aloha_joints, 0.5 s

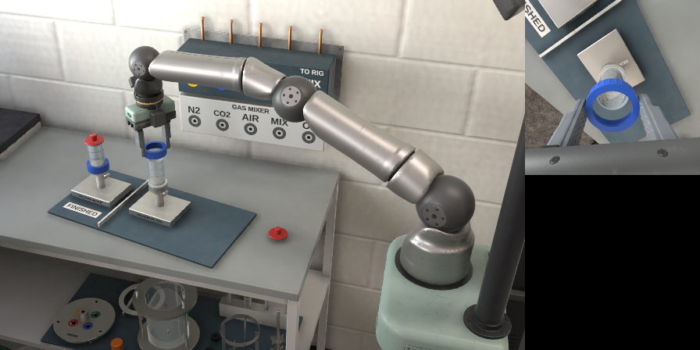R joints 21 64 37 32 -33 90 -144, 736 -144 1057, -1 0 -100, -62 -78 0, 57. Torso joints 564. Base. Camera 130 1151 1890, 21 -81 -54, -97 -25 1
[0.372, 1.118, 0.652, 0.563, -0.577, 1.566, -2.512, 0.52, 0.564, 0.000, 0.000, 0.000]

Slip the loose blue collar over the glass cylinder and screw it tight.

[0.392, 1.120, 0.649, 0.628, -0.574, 1.506, -2.498, 0.42, 0.564, 0.000, 0.000, 0.000]
